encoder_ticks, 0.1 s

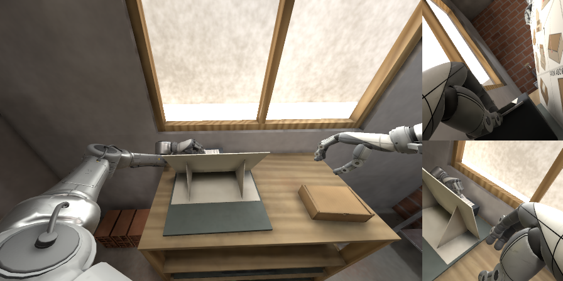R joints 67 80 -52 123 104 -49 16, 578 -193 1093, -10 27 -96, 69 71 13, 42, tips 14 22 134, 25 80 135, 7 80 135, -11 81 132. L joints 51 60 -87 60 29 64 45, 709 318 874, 34 -71 -61, -26 56 -79, 0, tips 18 -47 133, 18 -59 135, 7 -47 73, -11 -44 64. Torso joints 693. Base. Head 22 35. Camera 137 32 1410, 76 31 -57, 37 -93 0
2815,2960,1458,3447,3226,1491,2233,42,14,22,134,25,80,135,7,80,135,-11,81,132,2624,2727,1055,2727,2375,2779,2562,0,18,-47,133,18,-59,135,7,-47,73,-11,-44,64,693,0,0,2048,2296,2441

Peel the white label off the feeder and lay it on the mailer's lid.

2816,2960,1458,3447,3226,1491,2234,41,14,22,134,25,80,135,7,80,135,-11,81,132,2624,2727,1053,2726,2373,2778,2562,0,20,-68,123,23,-34,122,7,-47,70,-11,-45,61,693,0,0,2048,2296,2442
